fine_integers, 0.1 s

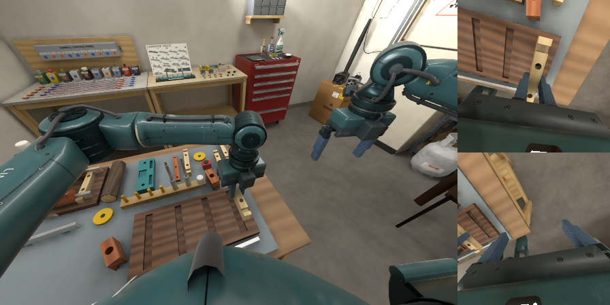R 378 -322 240, 0 0 -100, 0 -100 0, 110. L 356 -55 136, 0 8 -100, 25 -97 -8, 20. Base. Camera 112 -8 513, 73 -7 -67, -10 -100 0
37763,-32216,23968,-31415,1,-12,11000,35593,-5497,13570,-30376,-3853,-87,1957,0,0,0

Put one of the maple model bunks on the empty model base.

37740,-32248,23977,-31413,1,-4,11000,35592,-5495,9370,-30394,-3829,-100,1042,-3,0,-1
